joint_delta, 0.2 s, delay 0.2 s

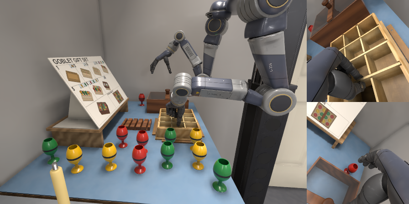R joints 28 12 -5 132 15 -108 -13, 383 -277 253, 0 0 -100, 100 0 0, 96, tips 15 -12 123, 21 106 124, 4 106 125, -13 107 122, -28 104 102. L joints 8 -14 -13 108 35 -85 -77, 288 59 54, 0 -3 -100, -15 99 -3, 0, tips 14 -36 124, 17 -50 125, 7 -43 72, -10 -40 64, -22 -39 58. Torso joints 684. Base. Camera 340 719 364, 9 -95 -30, -100 -9 -1

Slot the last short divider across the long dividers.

L500499500494500506496500t501492498i500503498m500500500r500500500l500500500 B500500500
